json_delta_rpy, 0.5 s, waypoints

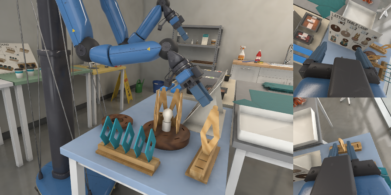R 675 -298 227, 67 -25 -70, -34 -94 0, 31. L 581 200 436, 65 -2 -76, -3 -100 0, 94. Camera 580 -894 409, -17 94 -31, 98 20 7

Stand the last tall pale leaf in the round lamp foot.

{"right": {"position": {"x": 41.4, "y": -15.1, "z": -42.5}, "rotation": {"roll": 0.0, "pitch": -0.2, "yaw": 0.8}, "grip": 0.00}, "left": {"position": {"x": 0.3, "y": 0.1, "z": -0.1}}}
